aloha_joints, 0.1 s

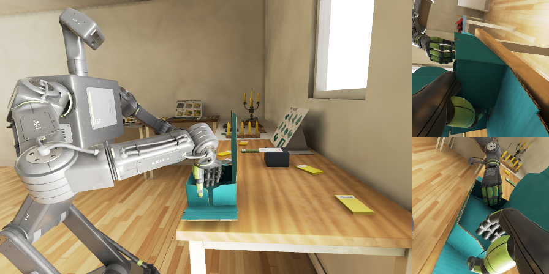R joints 55 42 -56 85 103 -73 -56, 478 -140 84, -7 14 -99, 5 99 14, 42, tips 15 18 124, 21 75 125, 4 75 125, -12 76 122, -28 77 109. L joints 34 44 -52 99 85 -34 -87, 509 103 24, 64 -22 -74, 16 98 -15, 0, tips 14 -46 122, 21 -58 126, 2 -55 125, -13 -53 122, -30 -53 110. Torso joints 394. Base. Camera 571 -756 360, -12 98 -18, 99 11 -4
[0.593, 0.775, -0.914, 1.722, 1.477, -0.591, -1.517, 0.00, 0.014, -0.046, 0.122, 0.021, -0.058, 0.126, 0.002, -0.055, 0.125, -0.013, -0.053, 0.122, -0.030, -0.053, 0.110, 0.960, 0.734, -0.976, 1.486, 1.797, -1.269, -0.977, 0.43, 0.015, 0.018, 0.124, 0.021, 0.075, 0.125, 0.004, 0.075, 0.125, -0.012, 0.076, 0.122, -0.028, 0.077, 0.109, 0.394, 0.000, 0.000, 0.000]

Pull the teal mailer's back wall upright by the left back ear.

[0.586, 0.768, -0.916, 1.699, 1.488, -0.586, -1.542, 0.00, 0.017, -0.080, 0.101, 0.019, -0.031, 0.112, 0.005, -0.038, 0.116, -0.012, -0.047, 0.119, -0.029, -0.052, 0.110, 0.967, 0.681, -1.016, 1.488, 1.723, -1.238, -0.879, 0.43, 0.015, 0.019, 0.124, 0.021, 0.076, 0.126, 0.004, 0.075, 0.125, -0.012, 0.076, 0.122, -0.028, 0.077, 0.109, 0.394, 0.000, 0.000, 0.000]
